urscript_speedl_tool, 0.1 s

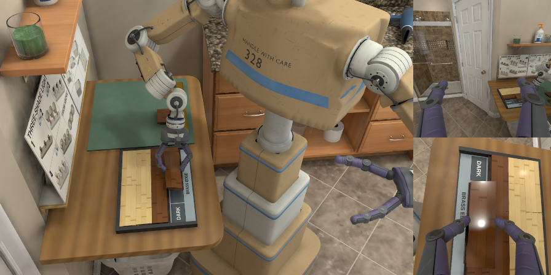R -99 1052 912, -7 90 -43, -99 -12 -11, 43, tips 0 -30 146, 0 30 146. L 295 652 515, -100 7 2, 2 -2 100, 126, tips 0 75 146, 0 -74 147. Base. Camera 1119, 1 71 71, 100 -1 0

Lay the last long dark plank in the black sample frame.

speedl(in_tool([0.071, -0.041, 0.054, -0.02, 0.03, -0.01]), a=5) # right
rq_move(197) # right
set_thumb([0.000, 0.000, 0.000]) # right
set_index([0.000, 0.000, 0.000]) # right
speedl(in_tool([-0.001, -0.003, -0.001, 0.00, 0.00, 0.00]), a=5) # left
rq_move(0) # left
set_thumb([0.000, 0.000, 0.000]) # left
set_index([0.000, 0.000, 0.000]) # left
set_base([0.000, 0.000, 0.00])
